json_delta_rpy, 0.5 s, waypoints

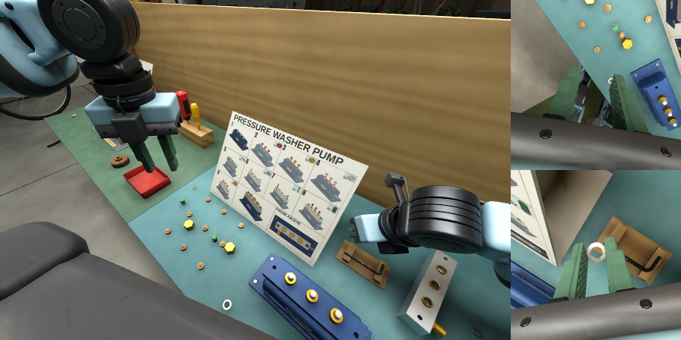R 454 -124 133, 38 17 -91, 41 -91 0, 20. L 347 281 314, 0 -1 -100, 43 -90 0, 32. Base. Camera 156 27 545, 69 25 -68, 34 -94 0

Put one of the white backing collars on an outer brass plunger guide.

{"right": {"position": {"x": -40.0, "y": 84.4, "z": 13.4}, "rotation": {"roll": -1.6, "pitch": 3.7, "yaw": 6.0}, "grip": 0.08}, "left": {"position": {"x": 0.1, "y": 0.9, "z": -1.0}}, "base": {"forward": 0.0, "left": 0.2, "turn_left": 0.0}}
